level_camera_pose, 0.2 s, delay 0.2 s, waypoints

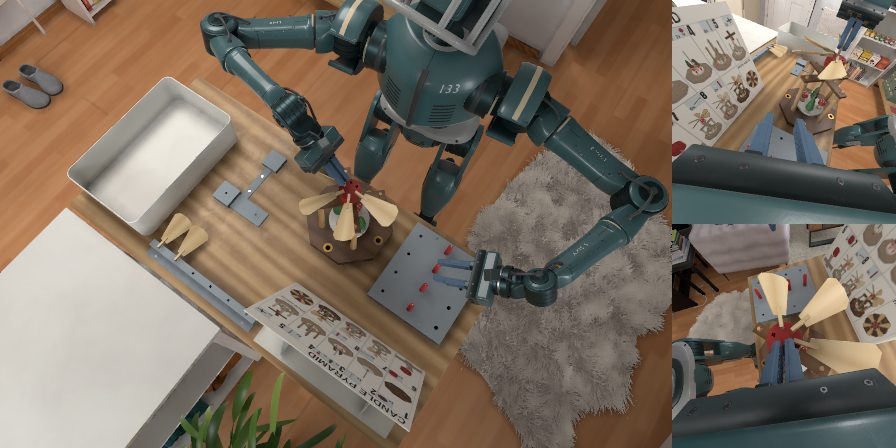R 9 987 489, 54 73 -41, -61 1 -79, 5. L 234 1009 268, -83 47 29, 33 -1 94, 29. Base. Camera 2078, 0 94 35, 100 1 0
R502747372554573459439501421005 L558752317417547529533499594029 B500500500

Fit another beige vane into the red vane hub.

R502747371560573467451501413000
